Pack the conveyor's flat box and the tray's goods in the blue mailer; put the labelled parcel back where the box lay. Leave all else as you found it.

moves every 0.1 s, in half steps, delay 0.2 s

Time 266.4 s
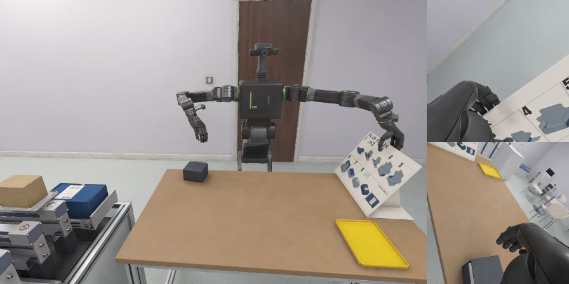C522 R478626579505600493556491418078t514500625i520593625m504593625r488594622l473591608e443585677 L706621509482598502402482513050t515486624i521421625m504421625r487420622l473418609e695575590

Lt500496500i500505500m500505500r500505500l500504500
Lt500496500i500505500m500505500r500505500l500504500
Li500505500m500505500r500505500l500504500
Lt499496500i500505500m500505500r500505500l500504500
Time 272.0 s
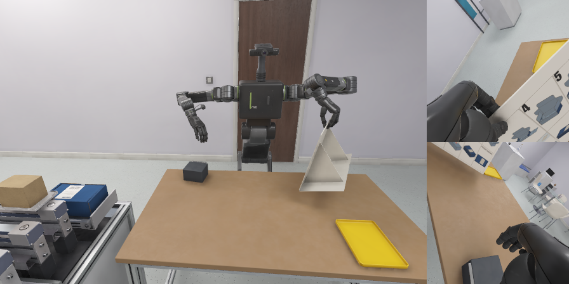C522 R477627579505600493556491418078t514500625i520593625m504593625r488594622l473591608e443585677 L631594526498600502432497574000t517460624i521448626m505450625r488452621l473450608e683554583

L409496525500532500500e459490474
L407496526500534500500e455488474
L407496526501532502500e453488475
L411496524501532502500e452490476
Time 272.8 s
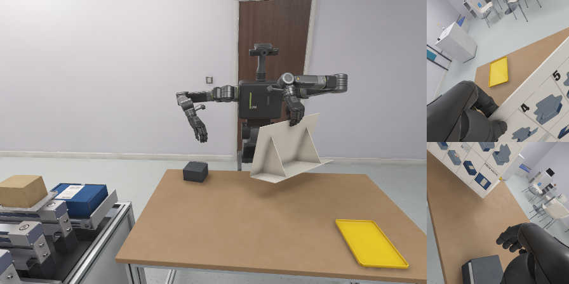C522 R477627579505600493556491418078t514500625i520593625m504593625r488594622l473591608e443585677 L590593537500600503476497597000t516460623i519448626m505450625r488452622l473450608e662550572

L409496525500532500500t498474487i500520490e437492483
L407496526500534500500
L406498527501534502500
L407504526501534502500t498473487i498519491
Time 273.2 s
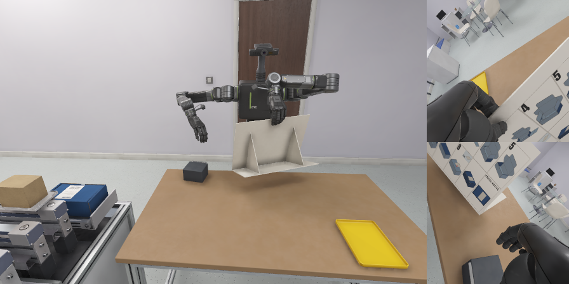C522 R477627579505600493556491418078t514500625i520593625m504593625r488594622l473591608e443585677 L571593542501600503497497600000t516460623i520448626m505450625r488452622l473450608e652549569

L415512523498530501500i498518492
L441538516498520501500
L469560508501512502500i497517492r501504498
L490568499
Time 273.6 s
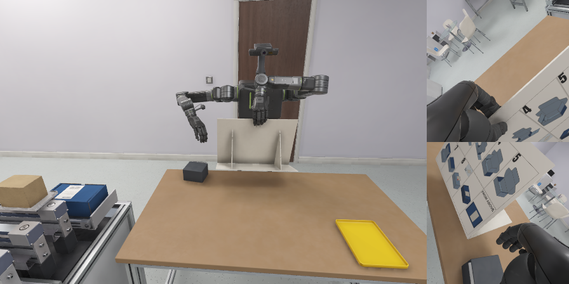C522 R477627579505600493556491418078t514500625i520593625m504593625r488594622l473591608e443584677 L550597548502600503522496597000t516461624i522449626m505449625r488451622l473450609e635552565

L501564490
L501550476502500499500
L500534462504500500500
L497524454504500500500
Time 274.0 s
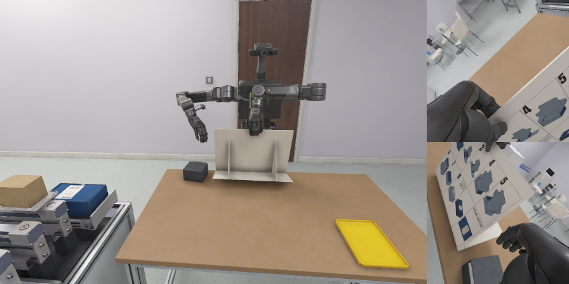C522 R477627579505600493556491418078t514500625i520593625m504593625r488594622l473591608e443584676 L549610546501600505524495597000t516461624i522449626m505449625r488451622l473450609e634559564

L496522453504500500500
L497524454506500498500
L498528456508500497500
L498530456508500497500
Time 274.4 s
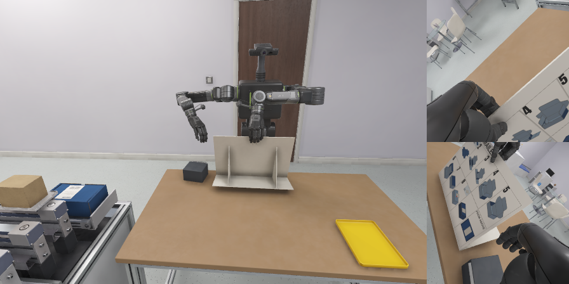C522 R477627579505600493556491418078t514500625i520593625m504593625r488594622l473591608e443584677 L547615536502600508524492597000t516461624i522449626m505449625r488451622l473449609e633564563

L498530459506500498500
L499518477
L501508494500500500500
L502504503t498473487m500504498l502502499
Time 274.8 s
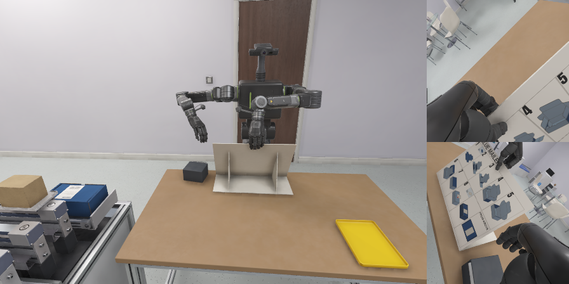C522 R477627579505600493556491418078t514500625i520593625m504593625r488594622l473591608e443585677 L546621526503599514524486596000t516461624i522448626m505449625r488451622l472448609e629568562

hold
L503496501500500500500
hold
hold
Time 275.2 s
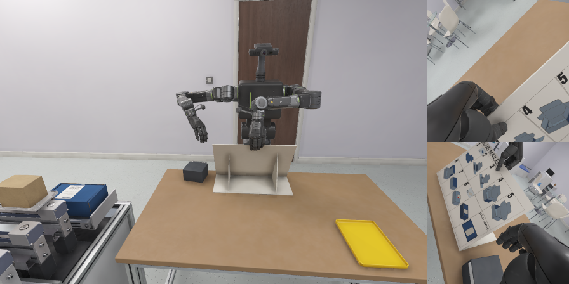C522 R477627579505600493556491418078t514500625i520593625m504593625r488594622l473591608e443585677 L547621526503599515524484596000t516461624i522448626m504449625r488451622l473448609e629569562

hold
L503496501500500500500
hold
Ll503502499
hold
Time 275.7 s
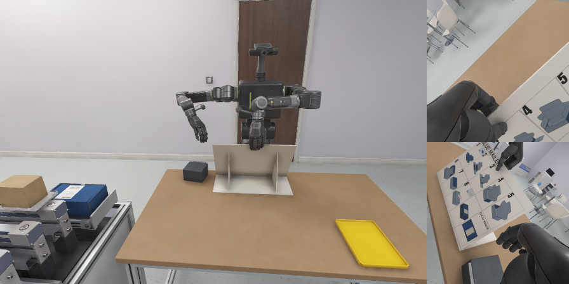C522 R477627579505600493556491418078t514500625i520593625m504593625r488594622l473591608e443585677 L547620526503599517524483595000t516461624i522448626m504449625r488451622l473448609e629569562

L503496501500500500500
Lt498474488l501501499
hold
hold
hold
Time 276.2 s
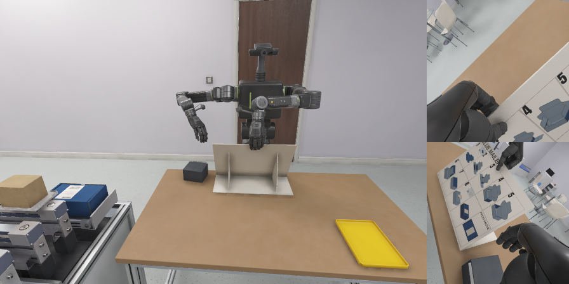C522 R477627579505600493556491418078t514500625i520593625m504593625r488594622l473591608e443585677 L547620526503598517524482595000t516461624i522448626m504449625r488451622l475448609e628569562

L501500502t499485494i498510496m500502499r500503499l500500499
Lt500499500i500501500m500501500r500501500l500501500
Lt500501500i500499500m500499500r500499500l500499500
Lt500501500i501499500m500498500r500498500l500499500
Lt500501500i500498500m500498500r500497500l499498500
Lt500502500m500497500l499497500
Lt499508500i500489500m500490500r501493499l499491501
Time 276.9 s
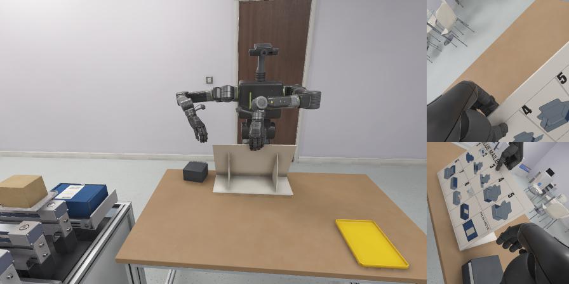C522 R477627579505600493556491418078t514500625i520593625m504593625r488594622l473591608e443584677 L546620526504599517524483595002t516463624i522445626m504447626r487448623l474446608e628569562

Lt499513500i500485499m500489499r500481501l500489501
Lt500517500i499484499m500487499r500480499l500484501
Lt500517500i499485499m500486500l499483500
Lt500510500m500486500r500491499l499485500
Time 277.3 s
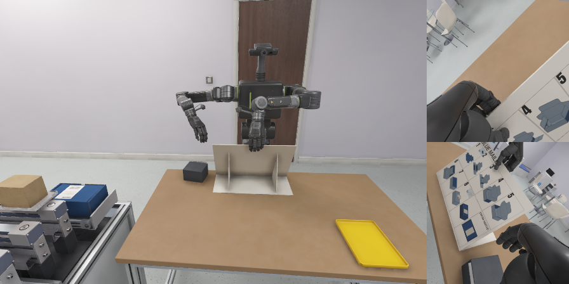C522 R477627579505600493556491418078t514500625i520593625m504593625r488594622l473591608e443584677 L546620526504599517524483595029t515476624i522430625m504435625r488431623l473433610e628569562

Lt500504500i500495500r500493500
hold
hold
L504498502498500501500
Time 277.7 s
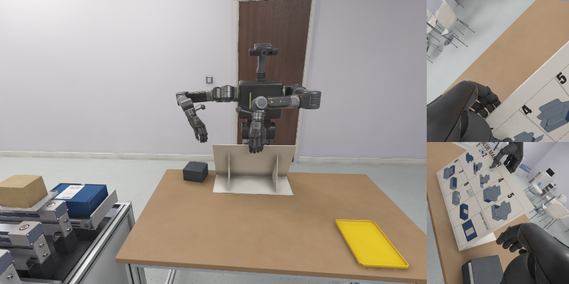C522 R477627579505600493556491418078t514500625i520593625m504593625r488594622l473591608e443584677 L546620526504599517524483595050t515486624i521421625m504421625r488422622l472418610e628569562

L503500505496500500500
L502498506494500499500
L500488504
L501474502
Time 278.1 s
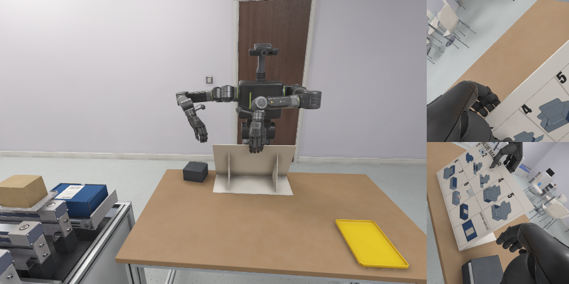C522 R477627579505600493556491418078t514500625i520593625m504593625r488594622l473591608e443585677 L547620526504599514524485596050t515486624i521421625m504421625r488421622l472418610e629568562

L503458501
L504442502
L509428506
L526434522
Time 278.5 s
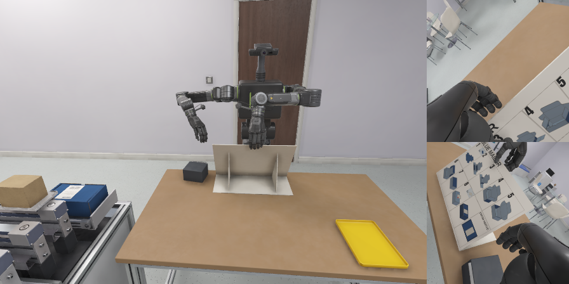C522 R477627579505600493556491418078t514500625i520593625m504593625r488594622l473591608e443585677 L547612526504599514524486596050t515486624i521421625m504421625r488421622l472418610e629564563

L554460548e558470506
L576486568
L584494572
L582498573
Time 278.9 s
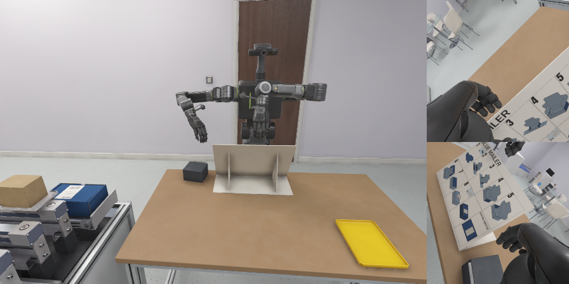C522 R477627579505600493556491418078t514500625i520593625m504593625r488594622l473591608e443585676 L554603534504599513524486596050t515486624i521421625m504421625r488421622l472418610e635559564

L581500574
L568500561
L534498531
L510500508
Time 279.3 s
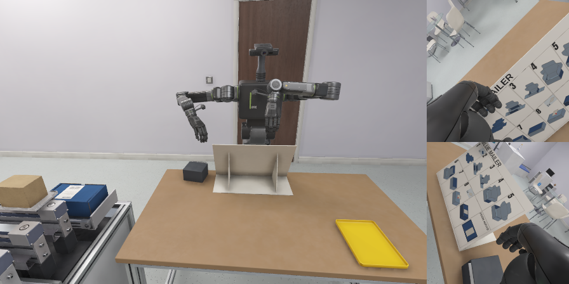C522 R477626579505600493556491418078t514500625i520593625m504593625r488594622l473591608e443585677 L573603550503599513524487596050t515486624i521421625m504421625r488421622l472418610e657559567

L500500500
L501500497500500500500
hold
hold
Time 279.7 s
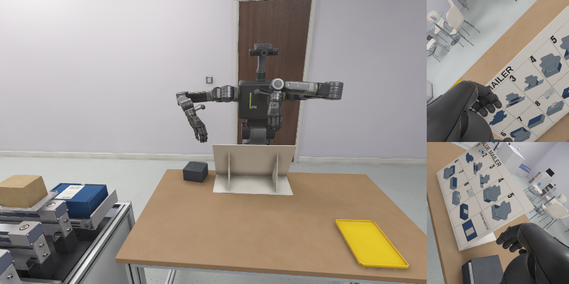C522 R477627579505600493556491418078t514500625i520593625m504593625r488594622l473591608e443585677 L574603551504599514524486596050t515486624i521421625m504421625r488421622l472418610e658559568

hold
hold
L504498502
hold
hold
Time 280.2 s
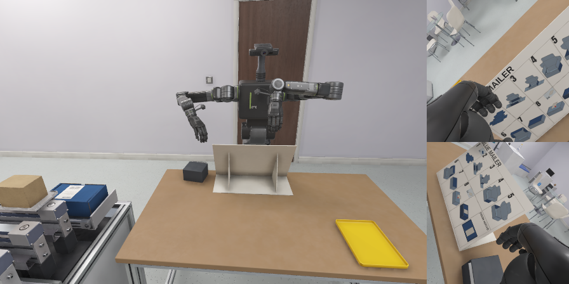C522 R477627579505600493556491418078t514500625i520593625m504593625r488594622l473591608e443585677 L574603551504599513524486596050t515486624i521421625m504421625r488421622l472418610e658559568

hold
hold
hold
hold
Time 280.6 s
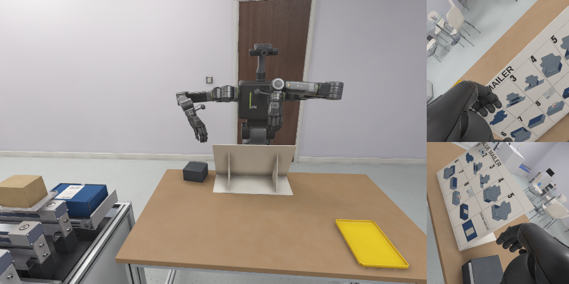C522 R477627579505600493556491418078t514500625i520593625m504593625r488594622l473591608e443585677 L574603552504599513524486596050t515486624i521421625m504421625r488421622l472418610e658559568

hold
hold
hold
hold
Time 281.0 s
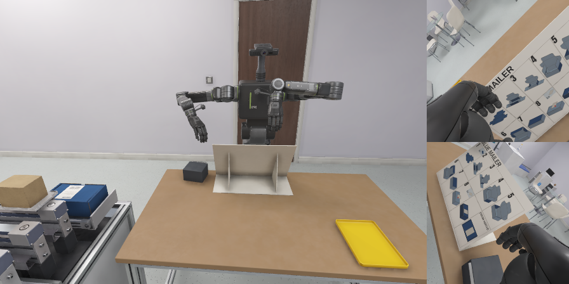C522 R477627579505600493556491418078t514500625i520593625m504593625r488594622l473591608e443585677 L574603552504599513524486596050t515486624i521421625m504421625r488421622l472418610e658559568

done
